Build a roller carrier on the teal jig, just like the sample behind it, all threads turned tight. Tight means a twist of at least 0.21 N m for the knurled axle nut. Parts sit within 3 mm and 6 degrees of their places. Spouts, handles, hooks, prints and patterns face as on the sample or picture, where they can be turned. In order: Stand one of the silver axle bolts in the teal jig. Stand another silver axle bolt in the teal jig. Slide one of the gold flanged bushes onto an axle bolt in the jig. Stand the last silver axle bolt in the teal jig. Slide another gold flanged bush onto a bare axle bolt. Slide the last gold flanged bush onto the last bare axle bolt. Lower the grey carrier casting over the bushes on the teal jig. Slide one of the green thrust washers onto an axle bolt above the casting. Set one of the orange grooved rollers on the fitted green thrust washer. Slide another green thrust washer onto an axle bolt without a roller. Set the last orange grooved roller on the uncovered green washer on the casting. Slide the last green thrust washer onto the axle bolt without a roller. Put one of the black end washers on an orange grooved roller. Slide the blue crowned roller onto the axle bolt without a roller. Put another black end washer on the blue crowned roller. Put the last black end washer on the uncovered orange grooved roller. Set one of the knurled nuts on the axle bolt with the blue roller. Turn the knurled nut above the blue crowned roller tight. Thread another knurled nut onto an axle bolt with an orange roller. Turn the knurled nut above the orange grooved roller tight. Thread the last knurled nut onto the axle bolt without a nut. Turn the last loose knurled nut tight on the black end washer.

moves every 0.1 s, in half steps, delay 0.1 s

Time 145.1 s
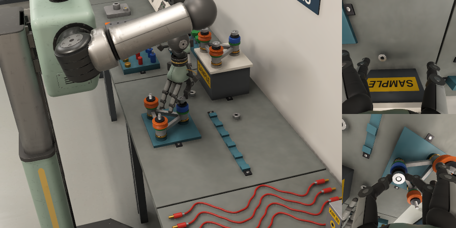C535 R497742625500600500424500435023t500478645i523585642m500519646r477581644e512633562 L498748691500600500487500599126t500576645i523398629m500426647r477398630e445638726

R497498499500608500500
R497498499502608499500i500499500r500498501
R497498499502608499500i500498500r500497501e503520498
R499498498501610502500e500502500
R499498498501608502500i500497501e500502500
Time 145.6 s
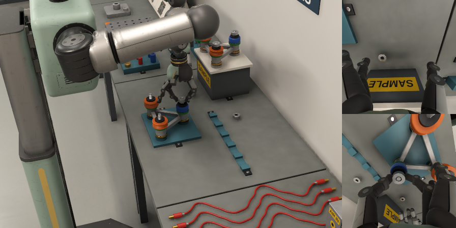C535 R497742625500600500405500530023t500478645i523580644m500519646r477578645e514640560 L498748691500600500487500599126t500576645i523398629m500426647r477398630e445638726

R500498500502610499500e498494504
R500498500502608499500e499500503
R499498498501606502500e502510499
R501498497501610502500e500500500
R501498497500608500500
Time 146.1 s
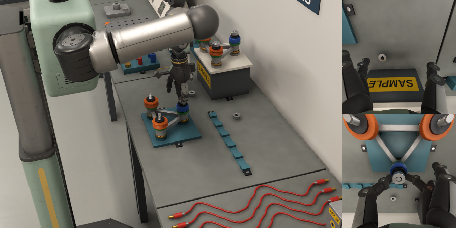C535 R497742625500600500476500597023t500478645i523578645m500519646r477577645e514640560 L498748691500600500487500599126t500576645i523398629m500426647r477398630e445638726

R501498497502608499500t500511496m500483494e498496504
R501498497503608501500t500504499m500494498e498496501
R501498497503594501500t500499500m500501500
R501498497500520500500
R498498497500440500500t500499500
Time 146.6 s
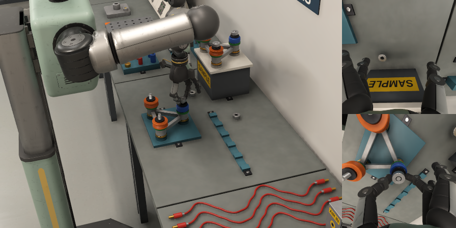C535 R497742625500600500561500579026t500477645i523578645m500521647r477577645e514640560 L498748691500600500487500599126t500576645i523398629m500426647r477398630e445638726

R496498498500404500500m500501500e492472513
R496498498499396498500t500498500m500503500
R496498498499396498500t500495500i500508496m500505500r500508496
R496498498500396500500t500495500i500514493r500516491
R496498498500394500500t500497500i500514492r500517491e490472511
